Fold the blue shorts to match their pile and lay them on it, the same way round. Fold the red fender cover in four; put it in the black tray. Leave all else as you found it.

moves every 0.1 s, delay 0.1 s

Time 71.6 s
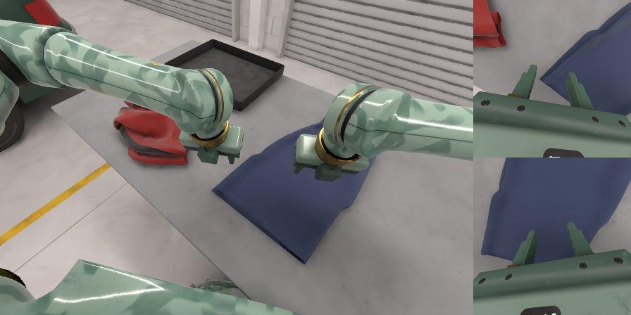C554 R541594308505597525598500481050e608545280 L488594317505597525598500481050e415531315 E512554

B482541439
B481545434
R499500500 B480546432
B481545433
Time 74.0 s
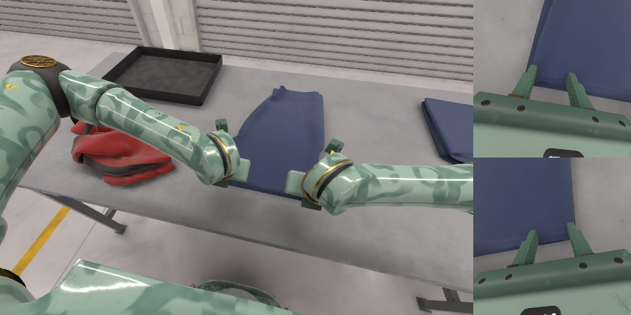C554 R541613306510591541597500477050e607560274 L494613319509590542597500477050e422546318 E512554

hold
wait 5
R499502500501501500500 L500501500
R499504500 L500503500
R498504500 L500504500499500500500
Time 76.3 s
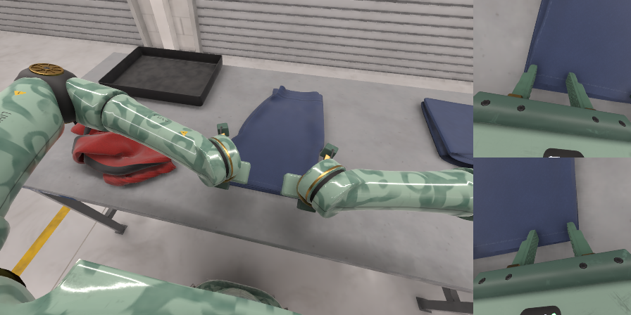C554 R540616307510590542597500477050e606563274 L494616319510591541597500477050e422549317 E512554

R500503500500500500497 L500501500500500500497
L500502500
R500503500499500500497 L501502501500500500497
R499503500 L501502500
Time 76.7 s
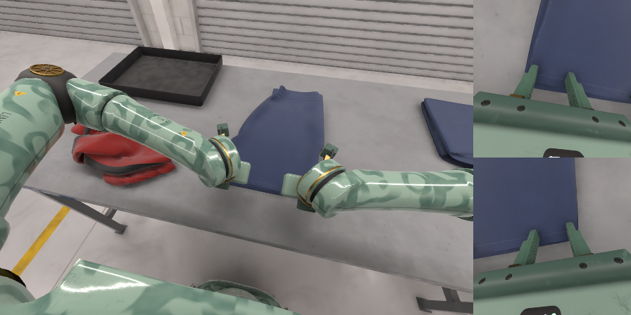C554 R540616307510590542597500477045e606563274 L494617319510591541597500477044e422550317 E512554

R499503500500500500496 L501502500500500500496
R499503500 L501502500
R500503500499501500497 L501502500500500501497
R499503501
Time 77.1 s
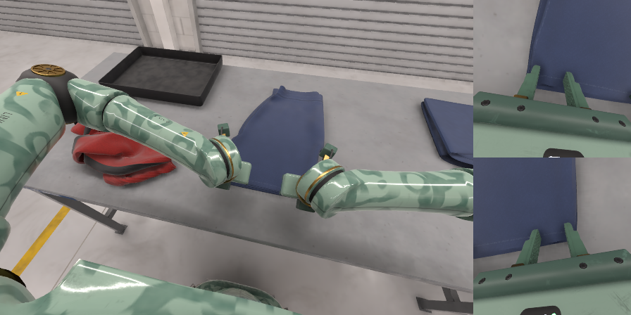C554 R540616307509590542597501477039e606563274 L495617319510591541597500477038e422550318 E512554

R499503500500500500496 L501503500499500500496
R499503500
R499503500499500499496 L501502500500499500497
hold
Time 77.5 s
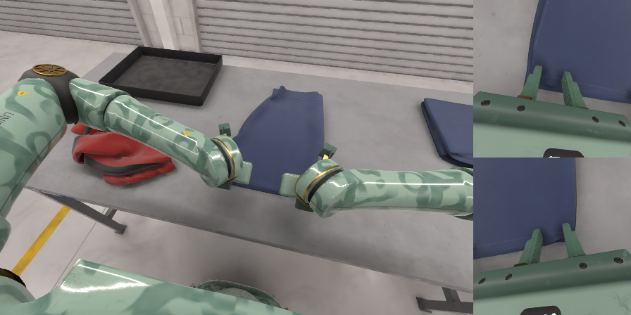C554 R539616307510590542597501476033e605563275 L495617319510591541597499477032e423550318 E512554

R499504500499500500497 L501503500500500500496
hold
R499503500500500500496 L501502500499500501497
L502502500
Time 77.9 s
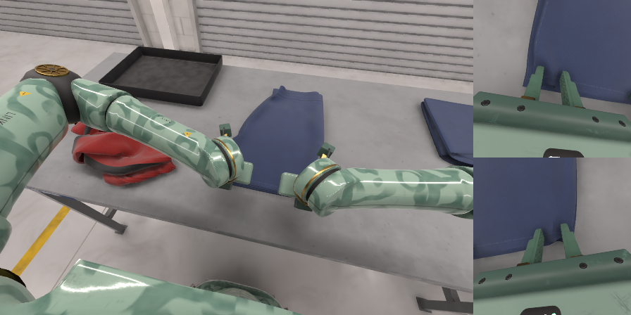C554 R539616308510590542597500476027e605563275 L496617319510591541597500477026e423550318 E512554

R499504500499500500495 L502503500500500500496
R498504500
R498503500499500500496 L501502499500500500496
hold
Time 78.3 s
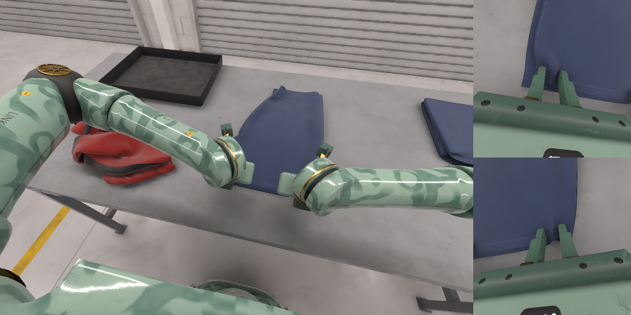C554 R538616308510590542597500477021e604563276 L496617319510590541597500477019e424550318 E512554

R499504500499500500496 L501503499499500500497
L501503499
R499503499500500500496 L501503500499500500496
L501503500
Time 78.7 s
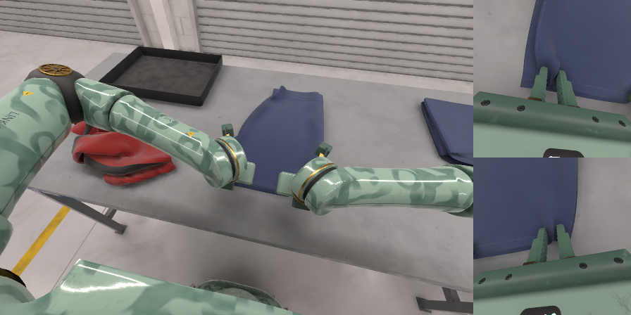C554 R538616308510590542597500477016e604563276 L497617319510591541597500477014e425550318 E512554

R499504500499500500492 L501502499500500500493
R499504500499500500492 L501503499500500500493
R500504499499500500495 L500503500
R501504499499500500495
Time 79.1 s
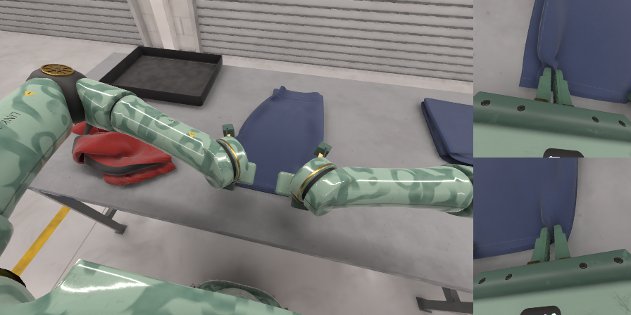C554 R537616308510590542597501477007e603563277 L497617319510591541597499477006e425550318 E512554

hold
hold
hold
hold
hold
hold
hold
hold
hold
hold
hold
hold
hold
hold
hold
hold
hold
R501505499
hold
R501504499
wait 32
L498499500499499501514
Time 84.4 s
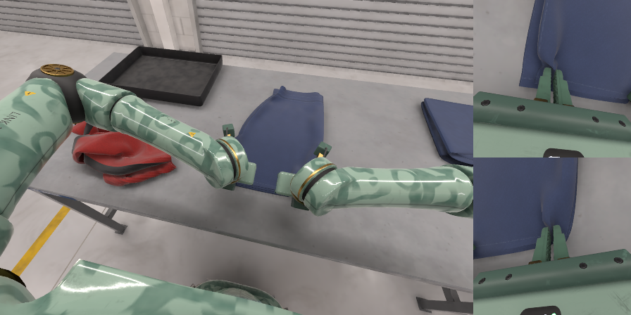C554 R537616308509590542597501477007e603563276 L497617319510591541597499477006e425550318 E512554

L497496500498498501524
L497495500497498500500
L497495499497498500510
L497496498498498500500
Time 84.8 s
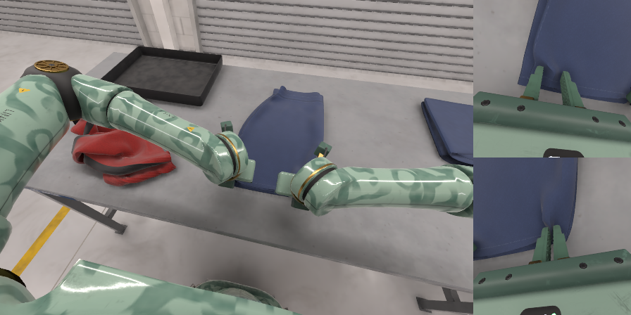C554 R537616308509590542597501477007e603563276 L496615319509592538598499480040e425548318 E512554

L497497498498498500507
L497498498497497500500
L497499498497497499500
L497499498497498499500
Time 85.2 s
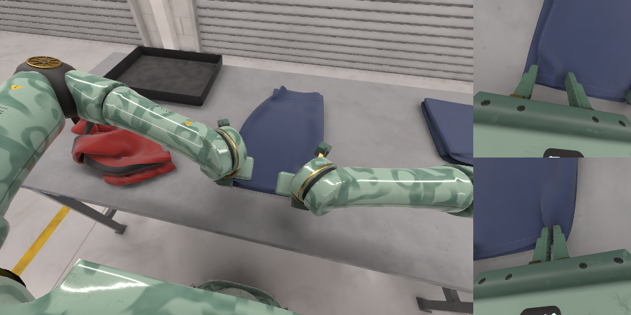C554 R537616308509590542597501477007e603563276 L495614318508593535599498484047e423547318 E512554

L497499497498498500500
L498500498
R501504498
L500500500499500500500
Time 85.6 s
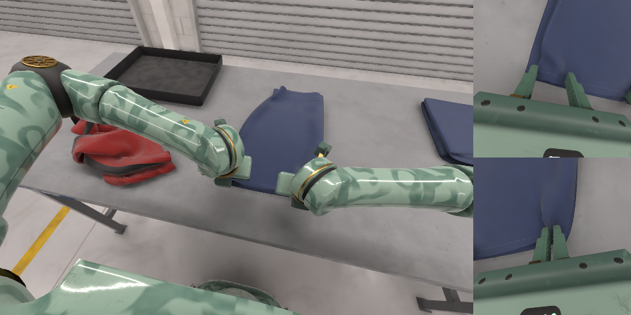C554 R537616308509590542597501477007e603563276 L494614317507594533599497486047e422547318 E512554

hold
hold
L498500500500500499508
L497501499500501498500
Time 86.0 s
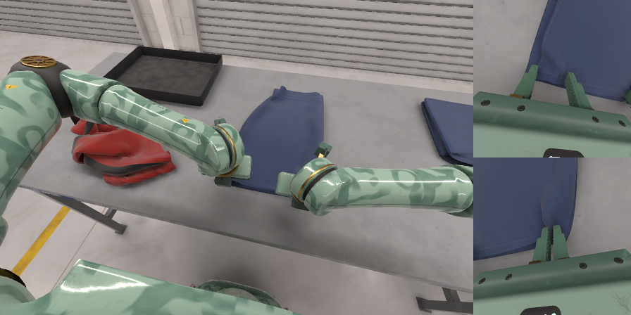C554 R537616308509590542597501477007e603563276 L494614317508594533599497486048e422547318 E512554

L498502499500501498500
L498502499500500498500
L499502499500500498500
L500503500500501498500
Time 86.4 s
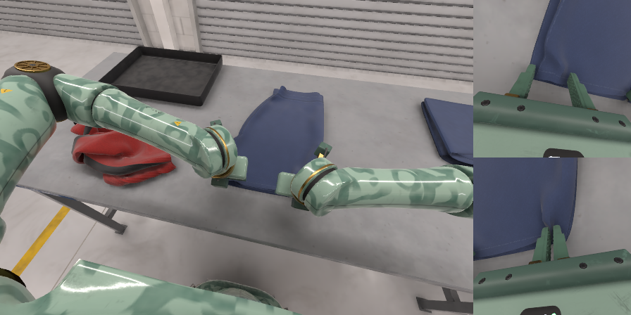C554 R537616308509590542597501477007e603563276 L493614317511594532599494485055e419548317 E512554

L500505500
L500506500
hold
hold
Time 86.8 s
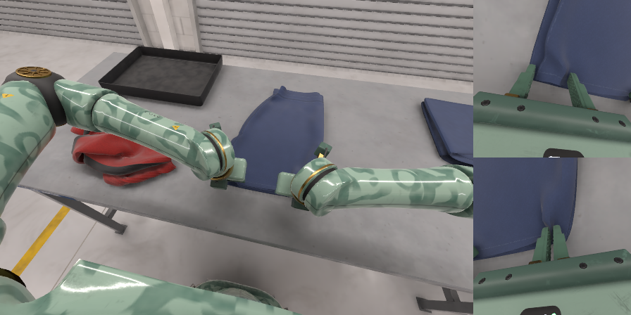C554 R537616308509590542597501477007e603563276 L493617317512594532598492485055e418550316 E512554

L500500500
hold
hold
hold
hold
L500501500
L500502500
hold
L500502501
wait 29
L501502500500500500496
L501502500500500499500
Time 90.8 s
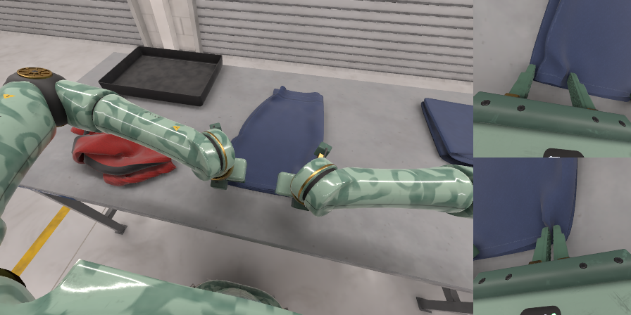C554 R537616308509590543597501477007e603563276 L493617317512594532599493485055e418550316 E512554

L502502500500500499496
L503502500500500499500
L503502499500500499495
L503502499
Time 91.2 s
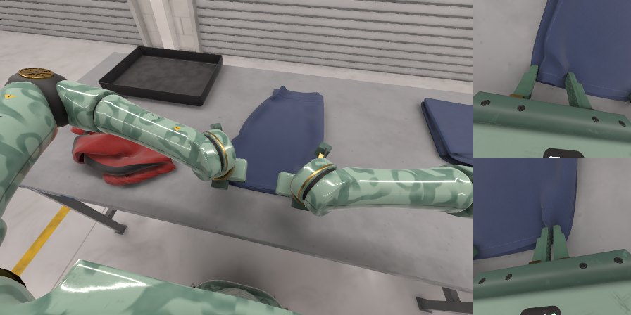C554 R537616308509590543597501477007e603563276 L493617317513594533598492485047e418550316 E512554

L502503499499500498496
L503503499
L503502499499500498495
hold
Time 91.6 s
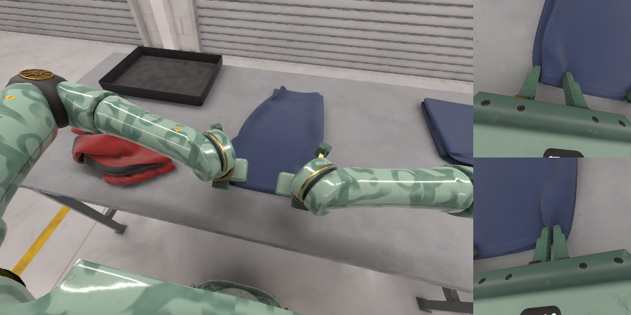C554 R537616308509590543597501477007e604563276 L494617317514593533598490485039e418551316 E512554

L502503499499500498496
L503503499
L503502499499500498495
L503502499
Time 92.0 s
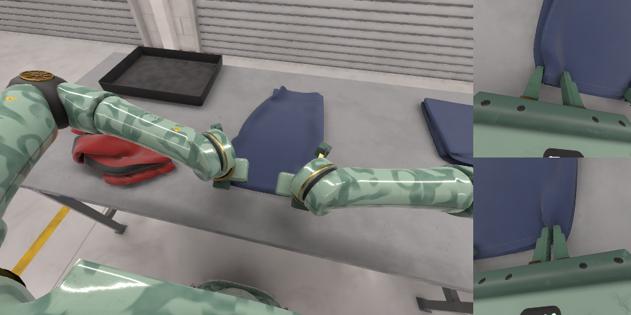C554 R537616308509590543597501477007e604563276 L495617317516593532598488485030e418551316 E512554

L503502499500500497496
L503502499499500497500
L503503499499500497495
L503503499
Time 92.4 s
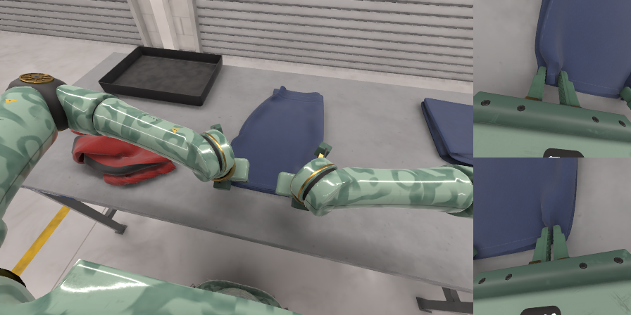C554 R537616308509590543597501477007e603563276 L496617316519593532598485485022e417552316 E512554

L503502499499500499495
L503502499499500499500
L503502499499500499493
L502502499500500499493
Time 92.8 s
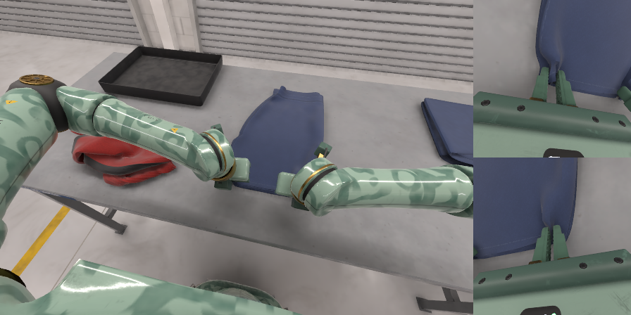C554 R537616308509590542597501477007e603563276 L497617316521593531597483485014e417553315 E512554

L501503499500500500500
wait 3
L500502499
hold
L501503499
hold
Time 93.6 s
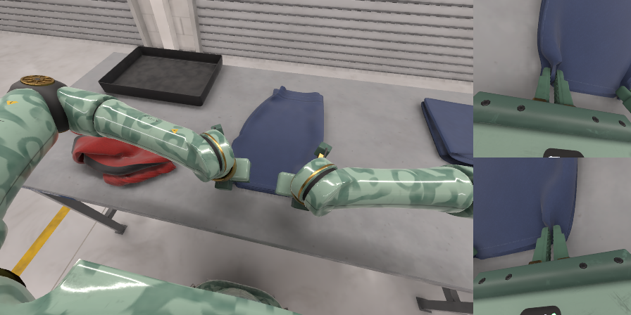C554 R537616308509590543597501477007e603563276 L497617316521593531597483485008e417553315 E512554

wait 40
L500503499
hold
hold
hold
hold
hold
R501498501498501501500 L501496501498500500500
R502491505496501502500 L501489505
R503482510496500503500 L502481510497501501500
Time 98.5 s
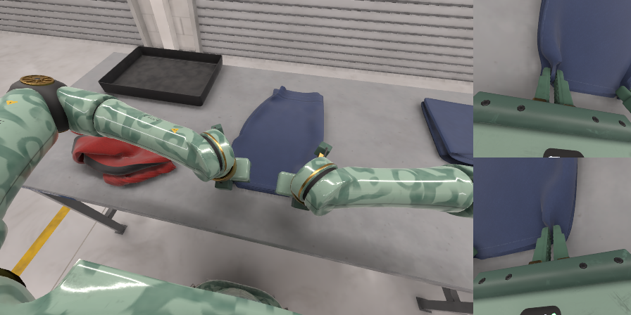C554 R537616308509591542597501477006e604563276 L497616316521593530597483485008e417552315 E512554

R503476512495500503500 L503475513497501502500
R504476515495500503500 L503474515497501502500
R504476518495500503500 L504476517496501502500
R504477520495500503500 L504478519496501502500
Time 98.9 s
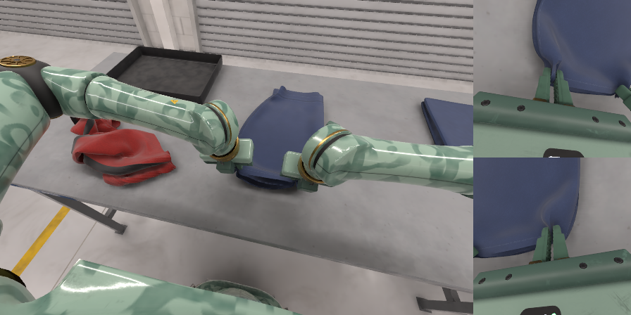C554 R538607313505594535597504476006e606556277 L499606322520594526597484484008e417545317 E512554

R505478521495500503500 L504479520497502502500
R505480521494499503500 L505480521497502503500
R505482521494499503500 L505482522496502503500
R505484523495499503500 L505483523496502502500
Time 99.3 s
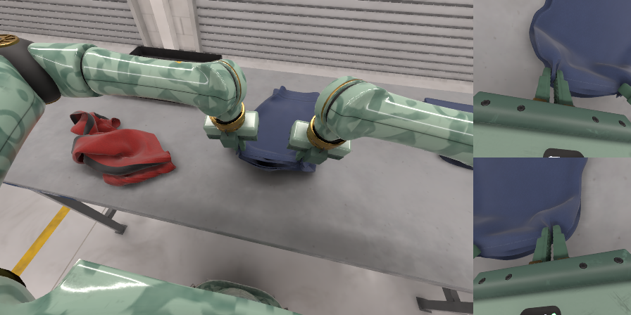C554 R540597322500596527597507477006e606550278 L501597331517596520598486483008e419538318 E512554

R505485524495498502500 L505485524497502502500
R505487523495498502500 L504488523497502503500
R505489521496499502500 L505489521497501502500
R504493517497499502500 L504492517498501501500
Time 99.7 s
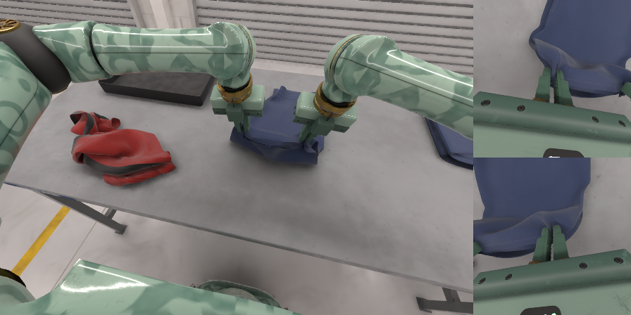C554 R542591333495598518597509478006e603546281 L503591341515598513597488480008e424535319 E512554

R503495512498499501500 L502495512499501501500
R501497506 L501497506
R500499501500500500500
hold
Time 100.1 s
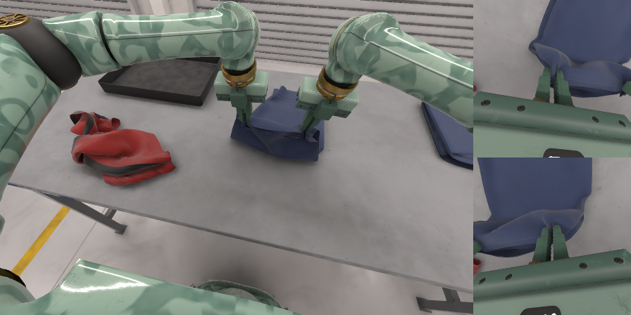C554 R544589338493599515597510479006e601545283 L504588346513599511597489479008e428534319 E512554

hold
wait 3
R501500499
hold
hold
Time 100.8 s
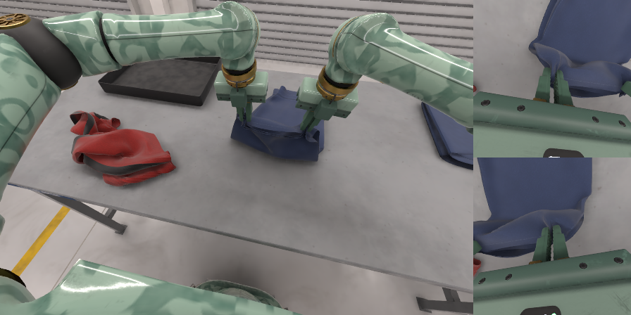C554 R544589338493599515597510479006e601545283 L504588346513598511597489480008e428534319 E512554

hold
hold
B503500500
B506500500
B508500499
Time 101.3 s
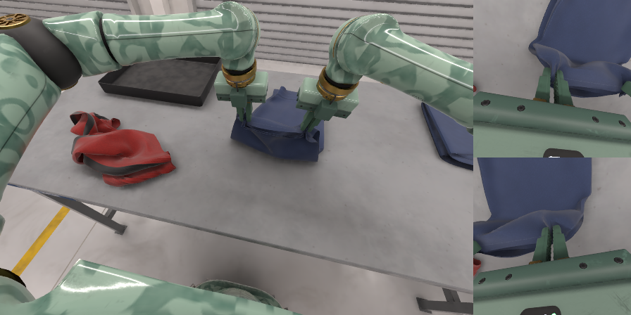C554 R544589338493599515597510479006e601545283 L504588347514598511597489480008e428534319 E512554

B510500499
B513500499
B515500499
B517499499
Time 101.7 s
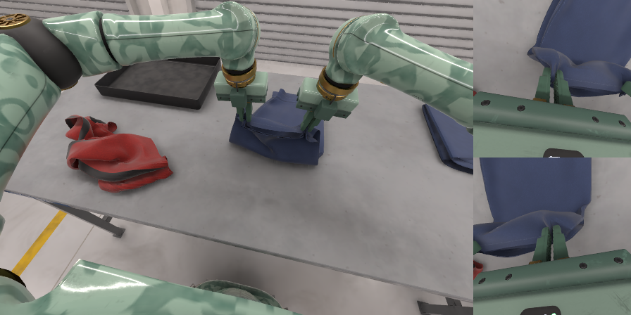C554 R544589338493599515597510479006e601545282 L504588347513598511597489480008e428534319 E512554

B518499499
B519500499
B520500499
B521500499
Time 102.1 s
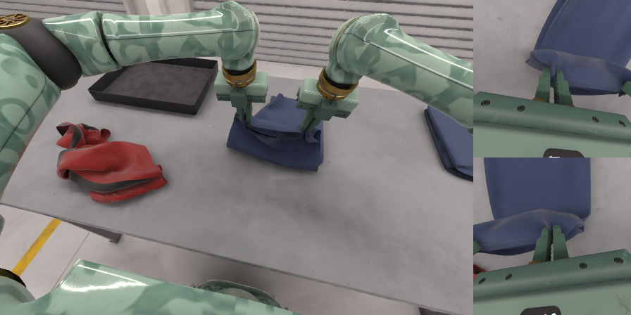C554 R544589338493599515597510479006e601545282 L504588347513598511597489480008e427534318 E512554

B522500499
B521499499
B520499499
R500499499 B519500499
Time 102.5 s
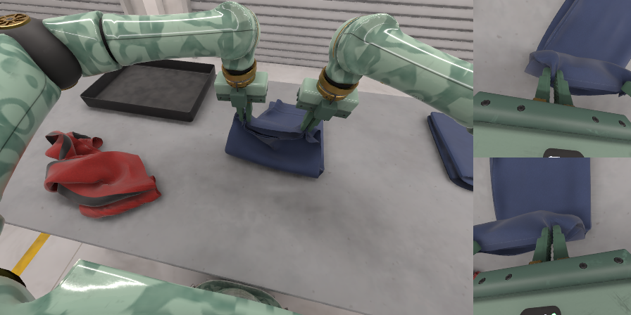C554 R544589338493599515597510479006e601545281 L504589346513598511597489480008e427534318 E512554

B517500499
B515500500
B514500500
B512500499
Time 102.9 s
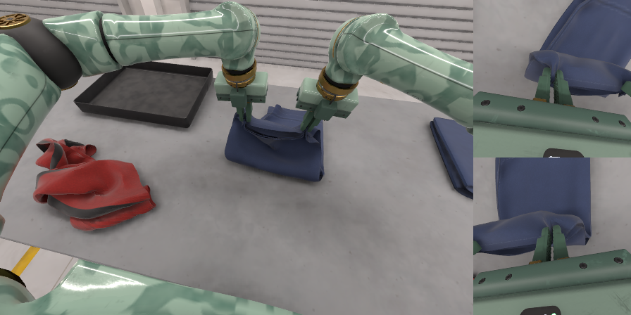C554 R544589338493599515597510479006e601545282 L504588346513598511597489480008e428534318 E512554

B509500499
B506500500
B503500500
L499499499
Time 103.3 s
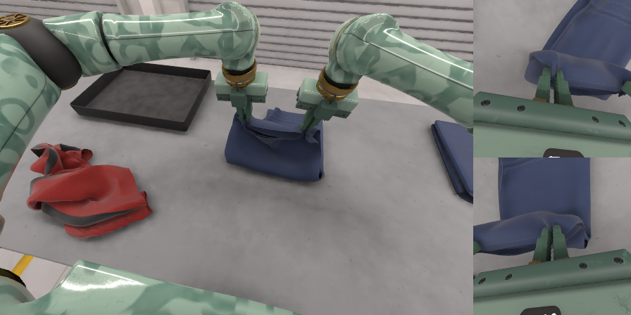C554 R544589338493599515597510479006e601545282 L504588346513598511597489480008e428534319 E512554

hold
hold
hold
R500504506499500500500 L500504506499500500500
R500508513497499501500 L500509512497500501500
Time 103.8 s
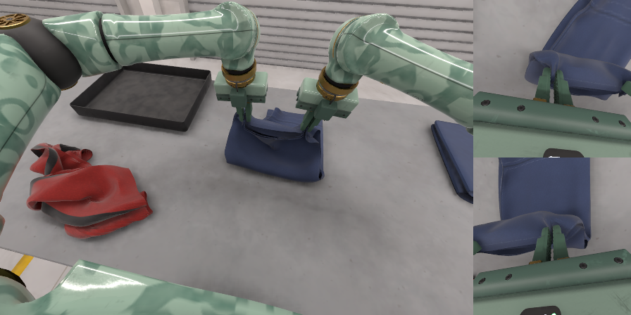C554 R544589338493599515597510479006e601545283 L504588346513598511597489480008e428534319 E512554

R500514520495498501500 L500515519495500502500
R501518523495498501500 L500518523494500502500
R501520524494499501500 L501521523493500502500
R502521523493499501500 L502521522493500502500
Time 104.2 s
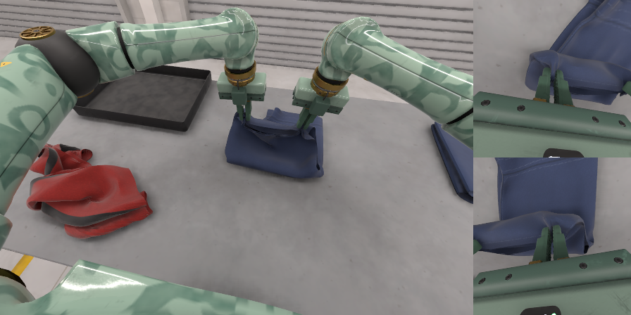C554 R544595346491599508598510480006e594548286 L504595354511599504597489480008e433538320 E512554

R503521520494499501500 L503520520494501502500
R503520516495499501500 L503519517494501501500
R502515512496499501500 L503515512496500501500
R501511508497500500500 L502511508497500501500
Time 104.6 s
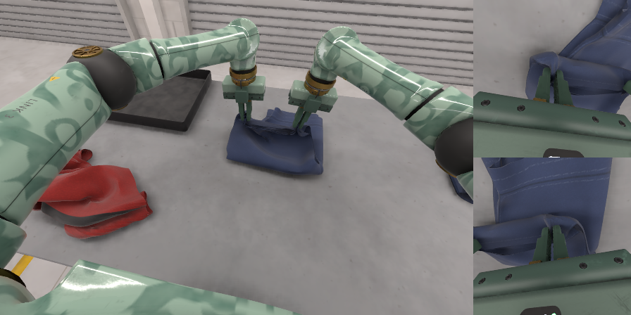C554 R545604355489599497598510481006e582551291 L505604363509599492598489481008e446545319 E512554

R501506503498500500500 L501505504
L500501501
hold
hold
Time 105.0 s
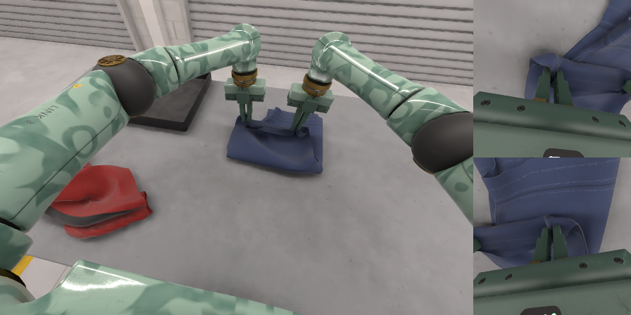C554 R545608357488599493598510481006e576552293 L505607365508599489598490481008e452546318 E512554

R499501498499500500500 L499501498500500500500
R499503496498500500500 L499503496499500500500
R499504495498500500500 L499505494498501501500
R499504495498500501500 L499504494498501501500
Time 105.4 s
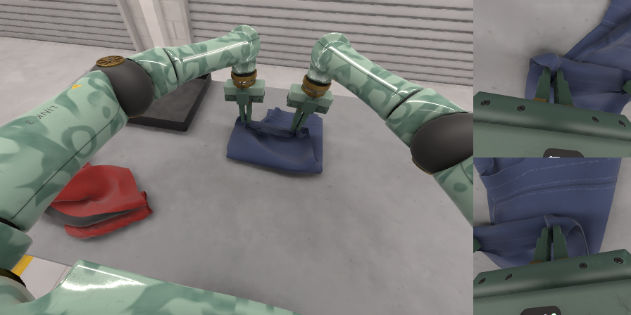C554 R545608357488599492598510481006e576552293 L505608364509599488598489481008e451547318 E512554

R499504495498500501500 L499504494498500500500
R499504495498500500500 L498504495498500500500
hold
L500500498
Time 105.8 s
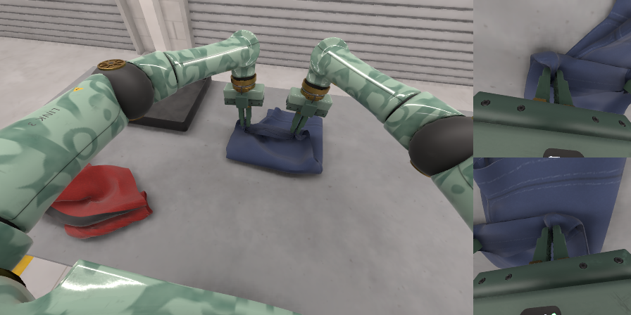C554 R545610355487599489597510480006e576554293 L505610362508599485598489481008e451548318 E512554

hold
hold
R502500499499499500519 L497500501499500500517
R505501499499499501539 L495500501499500501537
